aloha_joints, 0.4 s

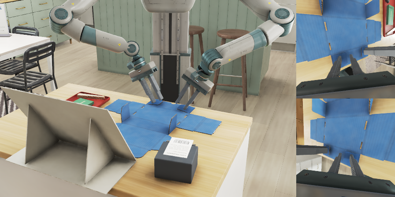R joints 61 33 -114 119 28 -46 129, 418 -15 31, 17 47 -87, -29 -81 -50, 33. L joints 56 42 -93 102 84 -51 33, 461 106 32, -17 -47 -87, -30 -81 50, 34. Torso joints 883. Base. Camera 1872 182 674, -90 -15 -40, -15 99 -2
[0.973, 0.728, -1.629, 1.775, 1.470, -0.897, 0.578, 0.27, 1.073, 0.575, -1.988, 2.074, 0.486, -0.801, 2.255, 0.26, 0.883, 0.000, 0.000, 0.000]

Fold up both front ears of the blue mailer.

[1.013, 0.769, -1.615, 1.823, 1.505, -0.934, 0.581, 0.24, 1.117, 0.620, -1.987, 2.160, 0.508, -0.834, 2.260, 0.26, 0.883, 0.000, 0.000, 0.000]
